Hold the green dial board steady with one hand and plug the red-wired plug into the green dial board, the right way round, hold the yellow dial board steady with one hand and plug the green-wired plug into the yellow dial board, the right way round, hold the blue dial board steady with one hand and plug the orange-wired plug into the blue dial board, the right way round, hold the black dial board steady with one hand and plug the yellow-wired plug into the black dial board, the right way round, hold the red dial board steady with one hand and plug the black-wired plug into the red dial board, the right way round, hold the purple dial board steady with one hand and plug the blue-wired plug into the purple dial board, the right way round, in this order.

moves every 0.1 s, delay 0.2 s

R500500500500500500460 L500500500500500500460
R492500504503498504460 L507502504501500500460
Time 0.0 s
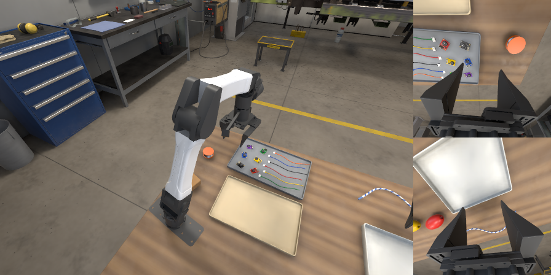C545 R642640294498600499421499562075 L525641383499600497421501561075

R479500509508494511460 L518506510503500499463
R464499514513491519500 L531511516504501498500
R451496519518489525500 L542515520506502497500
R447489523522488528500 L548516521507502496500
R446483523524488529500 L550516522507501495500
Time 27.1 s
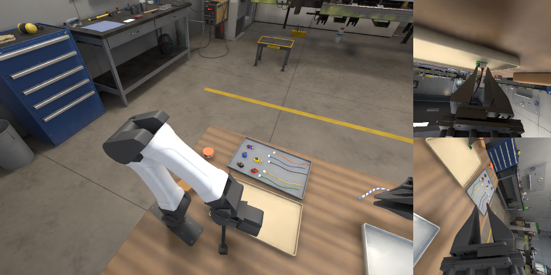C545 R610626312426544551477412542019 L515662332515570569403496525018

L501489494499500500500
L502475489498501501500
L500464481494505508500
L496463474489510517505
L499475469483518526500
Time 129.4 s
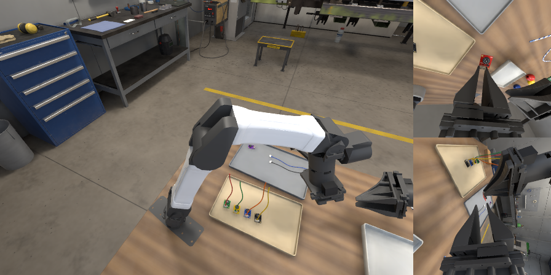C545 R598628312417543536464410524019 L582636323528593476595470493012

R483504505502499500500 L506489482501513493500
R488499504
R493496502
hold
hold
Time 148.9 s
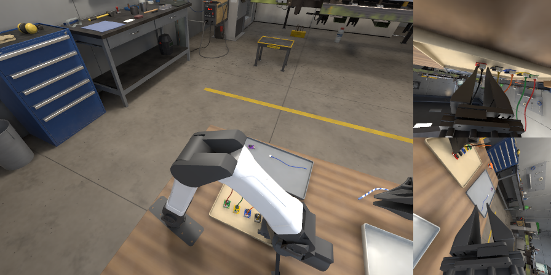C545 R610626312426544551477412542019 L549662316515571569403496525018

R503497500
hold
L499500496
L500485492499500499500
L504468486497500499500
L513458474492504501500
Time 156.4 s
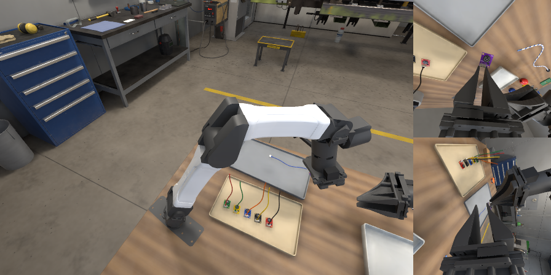C545 R598628312418542538465410525019 L586634331527594479596471495012

R482503503503497500500 L498490463500518493500
R482504504 L499492479500510495500
R487501503
hold
L501494497
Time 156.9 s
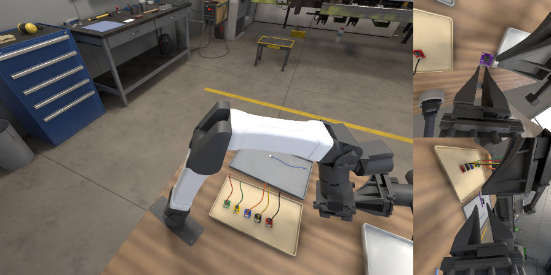C545 R592631313416542535463409521019 L586631313528592472586463465012

hold
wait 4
R495497500503500498500
R493499502503501495500
R491500503
R491501503502501497500
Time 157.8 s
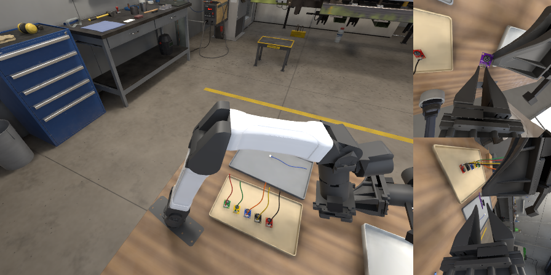C545 R590632314417544536461410520019 L586631313528592471586463465012

R491502502
R492501502501500499500
R494500502
R496499501
hold
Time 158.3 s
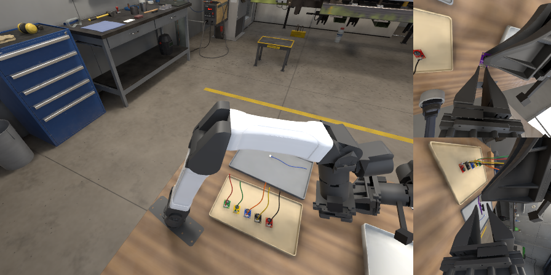C545 R587633316419545537460410520019 L586631313528592471586463465012

hold
R497498499501500499481
hold
R498498499
hold
hold
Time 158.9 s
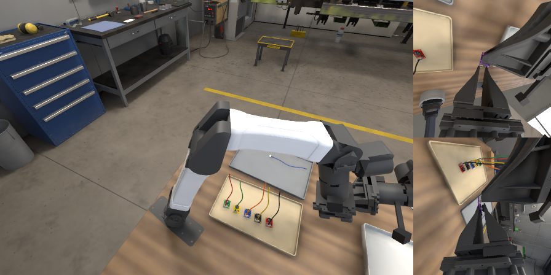C545 R587633316419545537460411520007 L586631313528592471586463465012

hold
L501494497499501497510
hold
hold
hold
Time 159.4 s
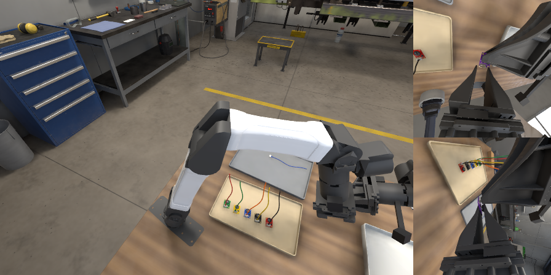C545 R587633316419545537460411520007 L586631313528591471586462465022

R497500498498500500500 L499488504500498498500
R495506495492501502500 L496476515501492499500
R491511492483503504500 L497475532501483501500
R486513489473506507500 L501485555501473503500
R481511488467507510500 L502503569500466506496
R478504490464508512500 L500519572499464509500
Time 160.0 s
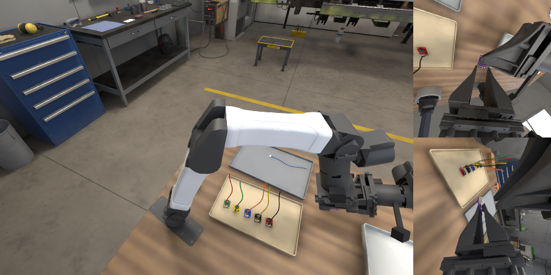C545 R585634314418546534464412532007 L585626320531592476590464478022

R476497494464508512500 L495529569498464511500
R475493495463508511500 L490532566497464511500
R474492496463508511500 L485532564497465511500
R473492497464508510500 L482532563497465511500
R473490498465507510500 L480534561498465511500
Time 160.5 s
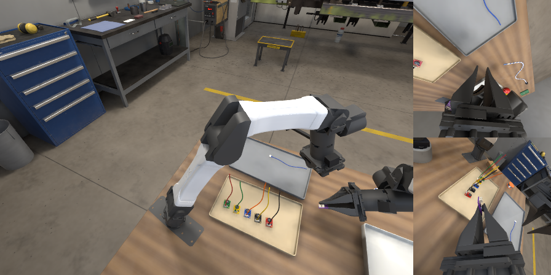C545 R573632312413545519489443582007 L584636356527596492589478540018

R475485498467507509500 L477538557498466511500
R478483498470506507500 L476540549497469510500
R481485499475505505500 L476540540497473510500
R485487499481504504500 L479537529497480509500
R490488499489503503500 L483533518498488507500
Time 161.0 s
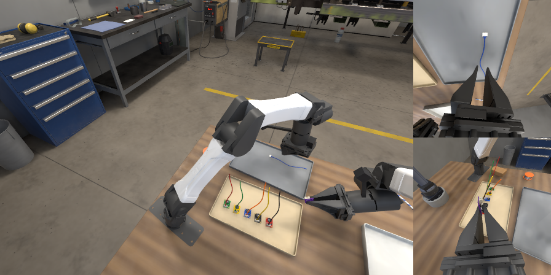C545 R563627312409541507504492600007 L574653381513599499558493581018

R494490498495501502500 L488524510498493505500
L494515505
L497511502
L498508502500499502500
L498508502
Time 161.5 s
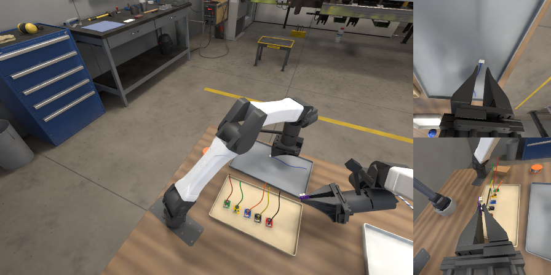C545 R560626312408540504506503600007 L570661385508600497549498587018

hold
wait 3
L499510499499500502500
L500512497497502501500
L499513498497501501500
L500513497497501502500
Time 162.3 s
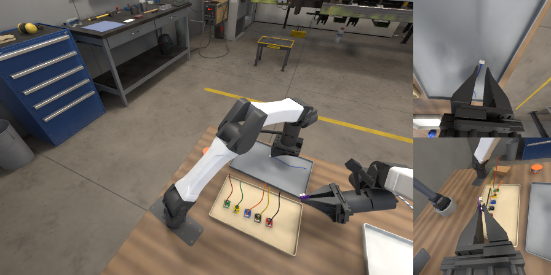C545 R561626312408540504506503600007 L570662385507600497550499587018

L499514498
L499513499
L499510500498500501500
L500510498
L500510498
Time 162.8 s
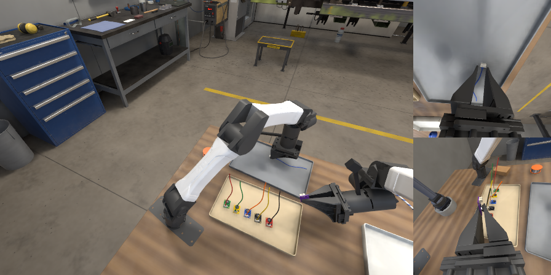C545 R560626312408540504506503600007 L570664385506600495550502586018

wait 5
L500497501501499499500
L500488503503499498500
L499495502502499499500
L498505501500499501500
L498507502500499502500
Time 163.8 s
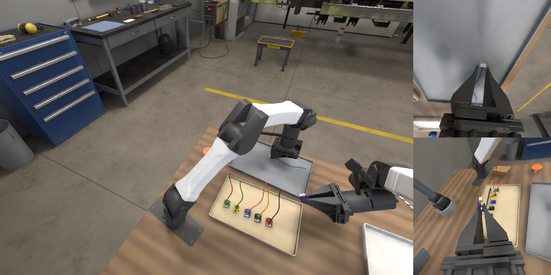C545 R560626312408540504506503600007 L570664384505600495550501587018

L499509501
L498509501499499502500
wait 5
L503497502501499498500
L506487502502499495500
L505495502501499496500
L502505501499499499500
L502507499499499500500
L502509499499499501500
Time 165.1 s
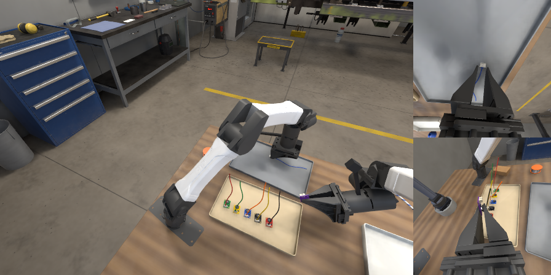C545 R560626312408540504506503600007 L570665385506600495550501587018

L500510500
hold
L501510499
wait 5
L501510499498499500482
hold
hold
L501510499
hold
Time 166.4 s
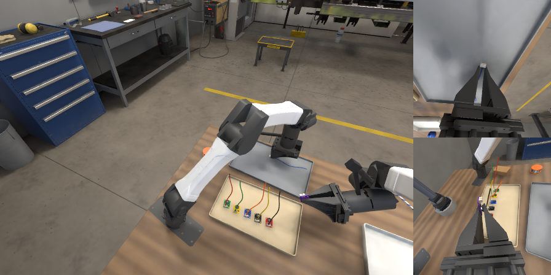C545 R560626312408540504506503600007 L570665385506600495549501587011

hold
L503486498500499498500
L503463495502497496500
L499447485502487495500
L497441471502476494500
L497442458501466492500
L495449450499459492500
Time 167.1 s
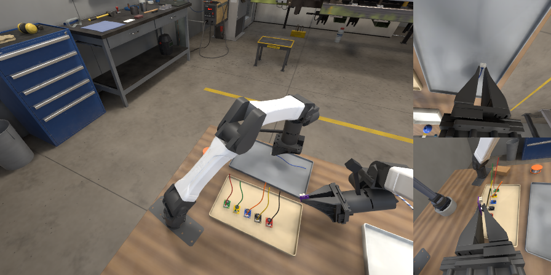C545 R560626312408540504506503600007 L569652379509600497534500594011

L493460449496456493500
L494468450495455494500
L493472451493455494500
L492473451492456493500
L492472454491456492500
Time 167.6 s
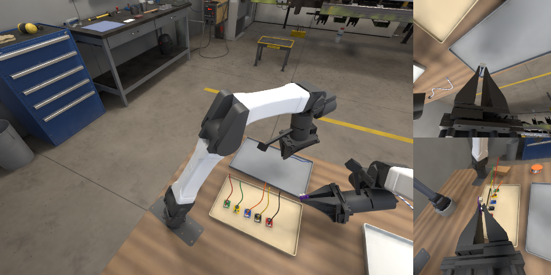C545 R560626312408540504506503600007 L567634355521598501462507592011

L494472456491456492500
L495474459490457492500
L495478461488458492500
L494483466488462493500
L495488471491469494500
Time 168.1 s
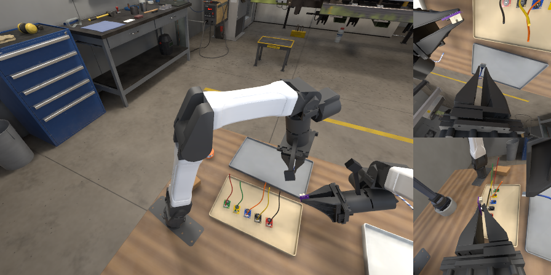C545 R560626312408540504506503600007 L564623335530595502415525547011

L498496475494478495500
L500502479496486497500
L501503487
hold
L501498499501499498500
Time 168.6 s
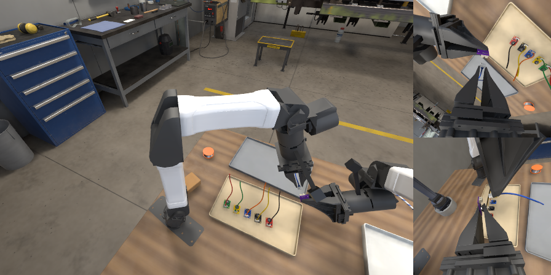C545 R560626312408540504506503600007 L562621322534594502406534505011

hold
hold
hold
hold
hold
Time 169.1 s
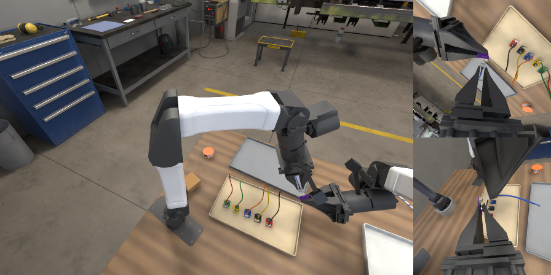C545 R560626312408540504506503600007 L562621322534594501406534504011

hold
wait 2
R498495500500501502500 L502497498500501497500
R499496502 L503495496499502497500
R498496502 L503495496499502497500
R498496501500501501500 L503495496
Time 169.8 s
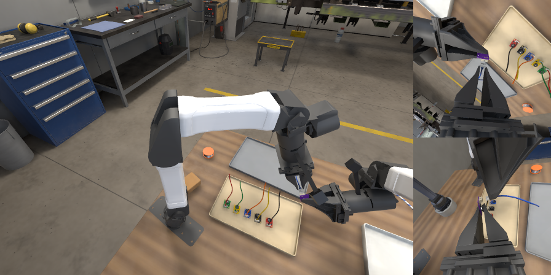C545 R561625313408539505507503600007 L563621321535594500406535505011

R499495502 L503495497
R498495502
hold
R498495501502500501500
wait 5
R502494507503502503500 L500492481494505498500
R505492514504504504500 L497488464488509499500
R506490519506505505500 L491484448482512500500
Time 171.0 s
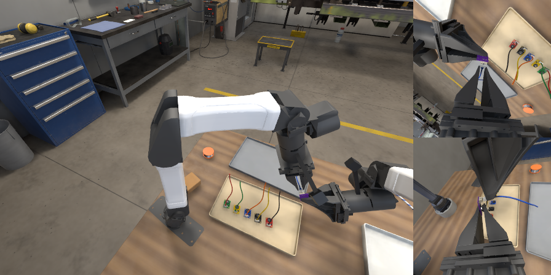C545 R561625313408539506508505600007 L563621321535594500406535505011

R509487524506507506500 L485481433477515501500
R511486527507508507500 L481479422473518502500
R513483531508509509500 L477476412469520503500
R514482534509510510500 L474474406465521504500
R515480537 L471472401463522504500
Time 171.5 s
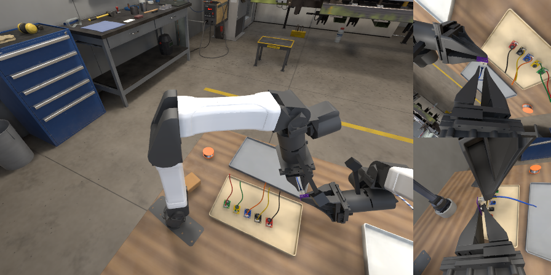C545 R561626314408539507509504600007 L561621319534594499406534506011

R515480537 L471471401462523503500
R515480538509511511500 L472471401
L471473402461523504500
hold
R515481538509511511500
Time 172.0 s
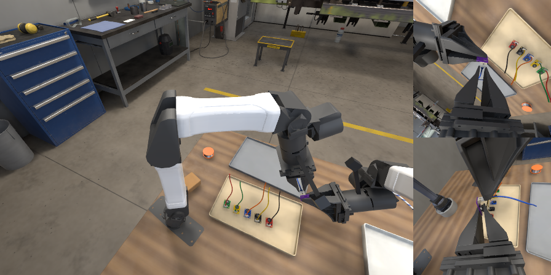C545 R561626314408539507509504600007 L561620318533594502406533506011

hold
hold
hold
hold
L471473403459523502500
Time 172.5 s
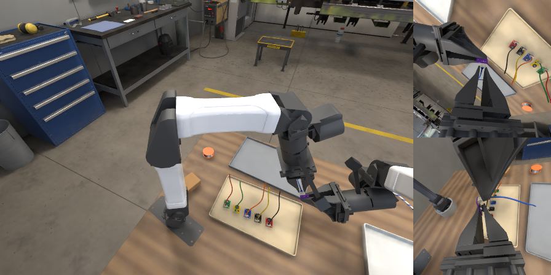C545 R561626314408539506509503600007 L561621318533594502406533507011

L470474403459523499500
L469475403459523498500
L469475402459524499500
L468476402459526500500
L468476403459526501500
L468476403459527502500
